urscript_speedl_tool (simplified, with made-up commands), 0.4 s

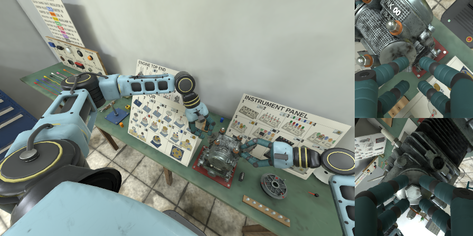R 258 452 233, -73 54 42, -4 58 -81, 12, tips 19 -14 131, 19 14 131, -19 15 131, -19 -14 131. L 110 444 314, 40 87 -29, -91 32 -27, 12, tips 19 14 131, 19 -14 131, -19 -14 131, -19 14 131. Base. Head 31 49. Camera 1465, 0 75 66, 100 0 0

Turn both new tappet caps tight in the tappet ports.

right: speedl(in_tool([-0.001, -0.001, -0.013, -0.01, -0.01, -1.41]), a=5)
right: rq_move(227)
right: set_thumb([0.000, 0.000, 0.000])
right: set_index([0.000, 0.000, 0.000])
right: set_middle([0.000, -0.004, -0.002])
right: set_ring([0.000, 0.000, 0.000])
left: speedl(in_tool([0.003, -0.044, 0.029, 0.00, 0.00, 0.00]), a=5)
left: rq_move(227)
left: set_thumb([0.000, 0.000, 0.000])
left: set_index([0.000, 0.000, 0.000])
left: set_middle([0.000, 0.000, 0.000])
left: set_ring([0.000, 0.000, 0.000])
set_base([0.000, 0.000, 0.000])
set_head([0.00, 0.00])
